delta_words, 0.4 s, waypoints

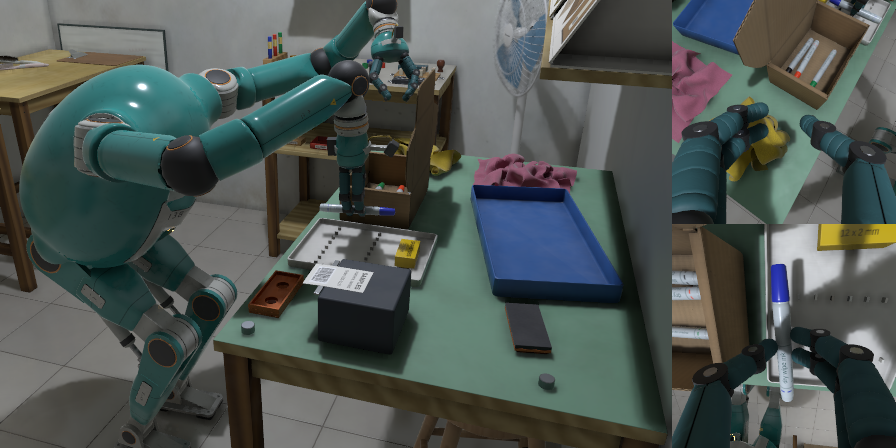R 43 482 1089, 9 99 6, -22 7 -97, 12, tips 0 -15 145, 12 14 147, -12 14 147. L 144 363 1456, 14 77 -63, -98 0 -21, 30, tips 0 24 146, 12 -23 147, -12 -23 147. Base. Camera 548, 0 43 90, 100 -1 0

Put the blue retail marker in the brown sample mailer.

R left 5 up 31 away 16 tipnear 2 ccw 17 tipright 1 close 12t500503499i500498499m500498499 L right 0 open 1t500500500i500500500m500500500 B500500500
